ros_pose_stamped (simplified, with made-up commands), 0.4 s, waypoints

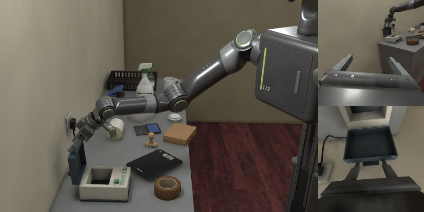R 757 -443 217, 56 -32 -77, 50 86 0, 66. L 579 339 178, 52 -85 -7, -83 -48 -30, 110. Camera 1113 882 950, -45 -80 -39, -88 48 1
right_pose: {position: {x: 0.7573, y: -0.4432, z: 0.2166}, orientation: {x: 0.244, y: 0.907, z: -0.090, w: 0.331}}
right_gripper: {position: 0.0660}
left_pose: {position: {x: 0.5787, y: 0.3387, z: 0.1780}, orientation: {x: 0.576, y: -0.452, z: 0.638, w: 0.240}}
left_gripper: {position: 0.1100}

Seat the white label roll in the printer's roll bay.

right_pose: {position: {x: 0.7517, y: -0.4416, z: 0.2242}, orientation: {x: 0.244, y: 0.907, z: -0.090, w: 0.331}}
left_pose: {position: {x: 0.5790, y: 0.3387, z: 0.1777}, orientation: {x: 0.575, y: -0.452, z: 0.638, w: 0.239}}
